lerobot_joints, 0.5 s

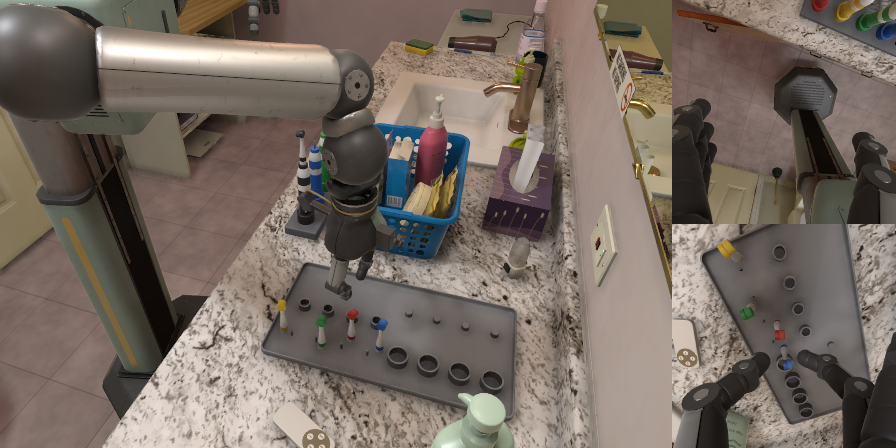R joints 128 55 -136 96 -72 21 66, 534 -399 145, 2 6 -100, 50 86 6, 25, tips 0 -22 145, 23 99 133, 0 20 147, -23 102 130. L joints 159 49 -107 140 -80 56 -91, 301 205 345, 0 0 -100, 0 -100 0, 126, tips 0 76 145, 23 -74 147, 0 -74 147, -23 -74 147. Torso joints 760. Base. Camera 539 -893 670, -5 76 -64, 100 6 0
{"right_j1.pos": 127.8, "right_j2.pos": 54.5, "right_j3.pos": -135.6, "right_j4.pos": 95.8, "right_j5.pos": -71.7, "right_j6.pos": 21.5, "right_j7.pos": 66.4, "right_grip.pos": 20, "right_thumb_x.pos": 0.0, "right_thumb_y.pos": -22.3, "right_thumb_z.pos": 144.9, "right_index_x.pos": 23.0, "right_index_y.pos": 98.6, "right_index_z.pos": 132.7, "right_middle_x.pos": 0.0, "right_middle_y.pos": 20.1, "right_middle_z.pos": 146.7, "right_ring_x.pos": -23.0, "right_ring_y.pos": 102.2, "right_ring_z.pos": 129.6, "left_j1.pos": 159.0, "left_j2.pos": 49.3, "left_j3.pos": -107.3, "left_j4.pos": 139.9, "left_j5.pos": -79.8, "left_j6.pos": 55.8, "left_j7.pos": -91.2, "left_grip.pos": 100, "left_thumb_x.pos": 0.0, "left_thumb_y.pos": 75.7, "left_thumb_z.pos": 144.9, "left_index_x.pos": 23.0, "left_index_y.pos": -74.0, "left_index_z.pos": 146.6, "left_middle_x.pos": 0.0, "left_middle_y.pos": -74.0, "left_middle_z.pos": 146.6, "left_ring_x.pos": -23.0, "left_ring_y.pos": -74.0, "left_ring_z.pos": 146.6, "t1.pos": 760.0, "forward.pos": 0.0, "left.pos": 0.0, "turn_left.pos": 0.0}

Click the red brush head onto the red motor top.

{"right_j1.pos": 119.5, "right_j2.pos": 57.3, "right_j3.pos": -130.7, "right_j4.pos": 95.4, "right_j5.pos": -70.1, "right_j6.pos": 15.8, "right_j7.pos": 66.7, "right_grip.pos": 20, "right_thumb_x.pos": 0.0, "right_thumb_y.pos": -22.9, "right_thumb_z.pos": 144.9, "right_index_x.pos": 23.0, "right_index_y.pos": 102.7, "right_index_z.pos": 129.4, "right_middle_x.pos": 0.0, "right_middle_y.pos": 20.6, "right_middle_z.pos": 146.8, "right_ring_x.pos": -23.0, "right_ring_y.pos": 103.0, "right_ring_z.pos": 128.7, "left_j1.pos": 158.9, "left_j2.pos": 49.3, "left_j3.pos": -107.3, "left_j4.pos": 140.1, "left_j5.pos": -79.6, "left_j6.pos": 55.7, "left_j7.pos": -90.9, "left_grip.pos": 100, "left_thumb_x.pos": 0.0, "left_thumb_y.pos": 75.7, "left_thumb_z.pos": 144.9, "left_index_x.pos": 23.0, "left_index_y.pos": -74.0, "left_index_z.pos": 146.6, "left_middle_x.pos": 0.0, "left_middle_y.pos": -74.0, "left_middle_z.pos": 146.6, "left_ring_x.pos": -23.0, "left_ring_y.pos": -74.0, "left_ring_z.pos": 146.6, "t1.pos": 761.4, "forward.pos": 0.1, "left.pos": -0.1, "turn_left.pos": 0.0}
